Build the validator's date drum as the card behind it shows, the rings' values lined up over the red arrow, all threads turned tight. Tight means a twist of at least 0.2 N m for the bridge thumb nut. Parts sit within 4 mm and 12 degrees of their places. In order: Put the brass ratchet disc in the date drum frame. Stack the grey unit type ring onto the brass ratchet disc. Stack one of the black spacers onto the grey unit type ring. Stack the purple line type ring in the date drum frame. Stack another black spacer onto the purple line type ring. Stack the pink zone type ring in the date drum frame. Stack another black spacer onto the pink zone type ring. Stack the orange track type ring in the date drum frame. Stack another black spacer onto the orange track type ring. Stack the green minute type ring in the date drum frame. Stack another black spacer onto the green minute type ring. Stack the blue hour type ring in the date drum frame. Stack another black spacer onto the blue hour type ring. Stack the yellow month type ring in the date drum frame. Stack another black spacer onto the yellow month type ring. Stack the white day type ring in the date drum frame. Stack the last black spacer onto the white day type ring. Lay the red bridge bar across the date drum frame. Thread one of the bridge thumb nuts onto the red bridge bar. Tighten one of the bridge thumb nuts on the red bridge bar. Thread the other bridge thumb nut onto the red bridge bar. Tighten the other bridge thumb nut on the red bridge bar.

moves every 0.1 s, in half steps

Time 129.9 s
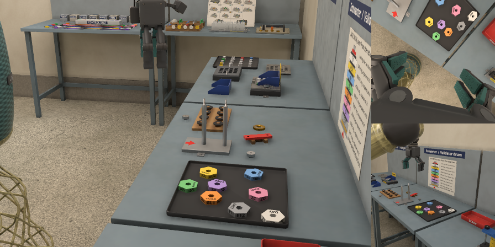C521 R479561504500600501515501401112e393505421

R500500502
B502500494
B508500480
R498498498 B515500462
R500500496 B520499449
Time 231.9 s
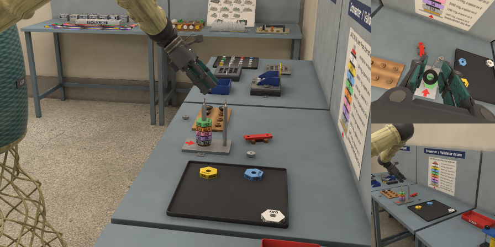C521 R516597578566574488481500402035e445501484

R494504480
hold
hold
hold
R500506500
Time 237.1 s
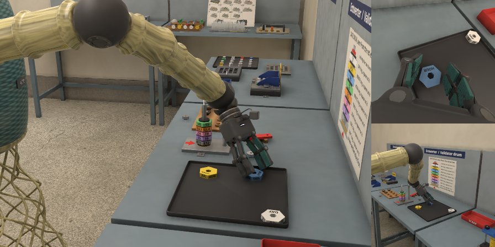C521 R547640523541574448421500438060e456533478

R500506500
hold
R498500500500500500480
hold
hold
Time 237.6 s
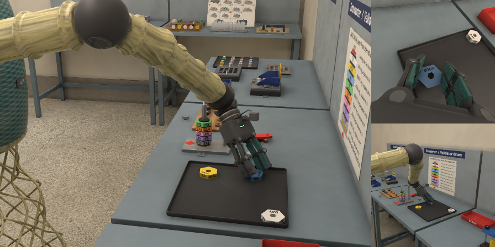C521 R547641522541574448421500438047e456533478

hold
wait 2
R498492506500500500490
R492482514
R483458528
R475436545
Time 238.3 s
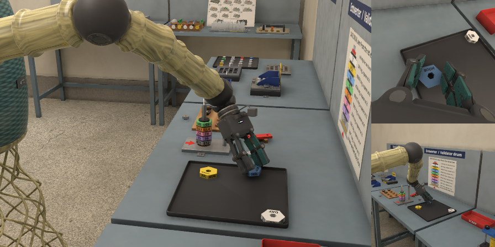C521 R546637525541574448421500438047e456530479

R467418559498498500500
R461412565498496500500e488450516
R459412569500494502500e484448514
R459414569500490502500
R457414573500486500500
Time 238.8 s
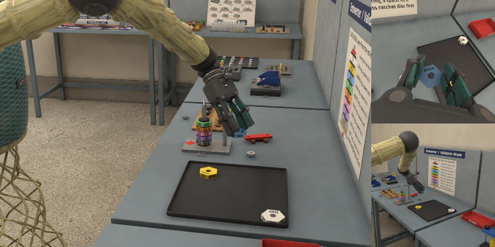C521 R536614542544574450425500434047e452515483

R456418577500486500500
R452432579500488502500
R448448583500488502500
R446464583500490500500e497474538
R446478579500494500500e503484542
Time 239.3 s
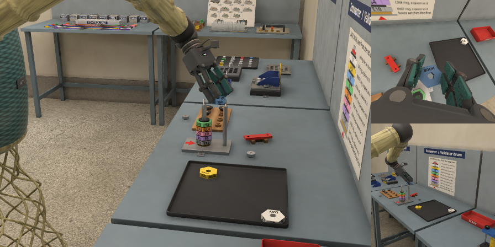C521 R523598562549574455433500426047e448503492

R455492563
R469500545
R483502526
R492500512
R496500504
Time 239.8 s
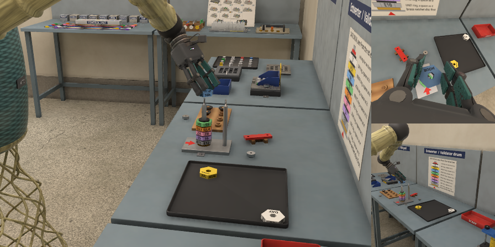C521 R514596575550574456434500425047e449502499

hold
hold
hold
R500506500
R500512500
R500522502
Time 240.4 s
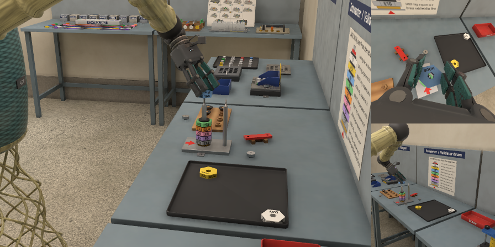C521 R514598575550575456434500425047e450502499

R500530502
R500532502
R500530500
R498530498
R498536500
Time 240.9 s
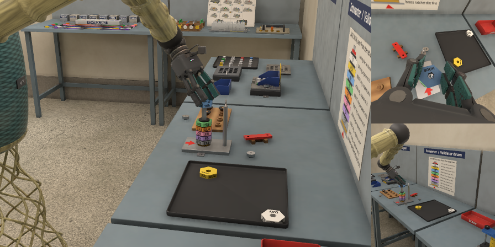C521 R514606575550574456434500425047e452506501

R500546500
R500552500500498500500e516534504
R500542502
R500524500502500500512
hold
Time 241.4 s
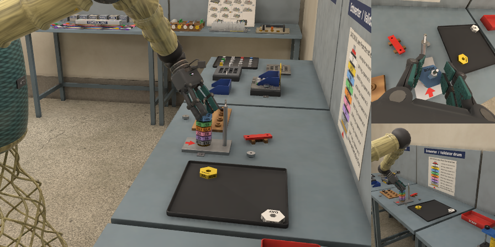C521 R514617575550575456434500425048e455513502

R500502500500500500500
hold
hold
R498498502
hold
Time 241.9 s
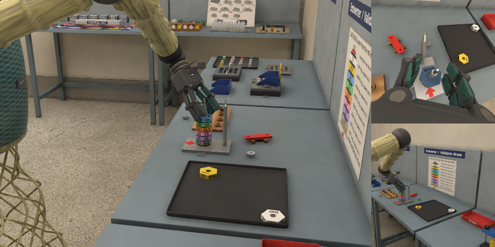C521 R514617575550575456434500425059e455513502

hold
hold
R494496504
R484490514
R469482531
R459478551500496500496
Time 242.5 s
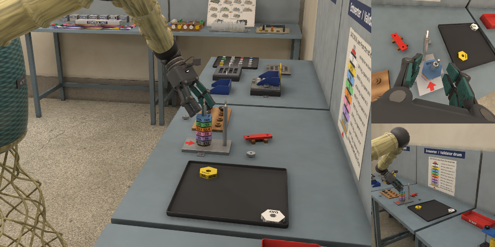C521 R509614580550575457435500424059e455511505

R466488579500490500500
R480500602500484500491
R494514614500478500500e512520580
R502522620500474500497e512530580
R508528618500474500500e510532582
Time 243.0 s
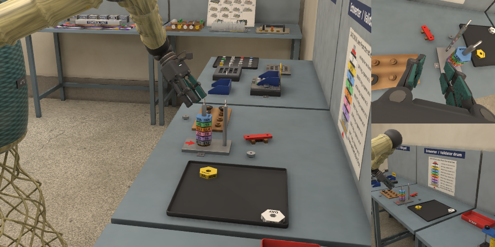C521 R506616606557575465448500415046e456514523

R514532616500474500500e510540580
R520536616500472498500
R526540613502474498500
R530540605502474500500
R532538595502474500500
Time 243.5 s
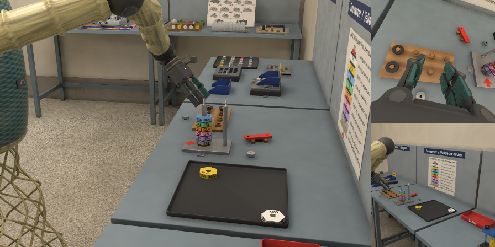C521 R513627639563575480471499404046e458525545

R527532573502478498500
R521524554502482498500
R511514530500488500500
R506506512500494500500
hold
